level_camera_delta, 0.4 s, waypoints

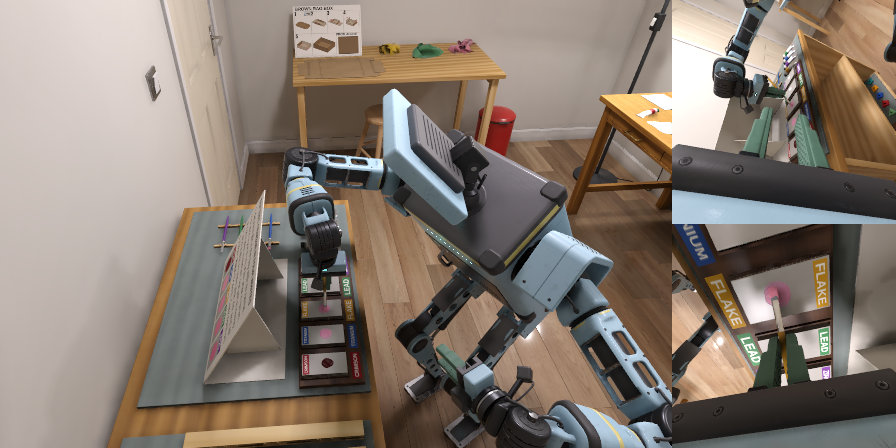R -42 886 839, -1 98 19, -100 0 -7, 8. L 210 780 538, -42 21 88, 22 97 -12, 28. Base. Camera 972, -1 63 78, 100 1 0

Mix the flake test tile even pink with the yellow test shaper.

R491500517500500500499 L500500500499500501500 B500500500
